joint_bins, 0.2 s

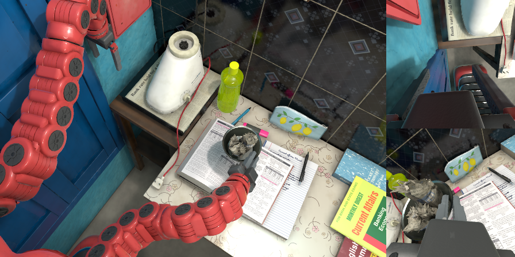R joints 37 6 -27 30 -13 -31 -13, 692 -315 224, 86 5 -52, -27 -80 -53, 7. L joints -32 35 24 5 -14 -40 -21, 676 224 330, 0 0 -100, 0 -100 0, 80. Torso joints 685. Camera 255 -371 1250, 36 23 -90, 55 -83 1

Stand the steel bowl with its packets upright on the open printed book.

151 125 130 124 143 131 120 0 128 128 128 128 128 128 128 255 128
